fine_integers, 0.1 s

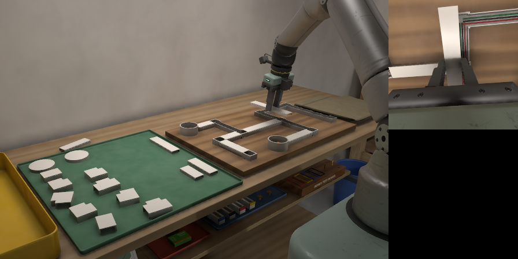R 612 -341 86, 15 0 -99, 0 -100 0, 29. Camera -166 642 477, 72 -58 -37, -63 -78 1
61155,-34114,8591,-31294,12,-2306,2894

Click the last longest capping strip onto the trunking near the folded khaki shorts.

60239,-39295,8544,-31324,21,-2330,1994
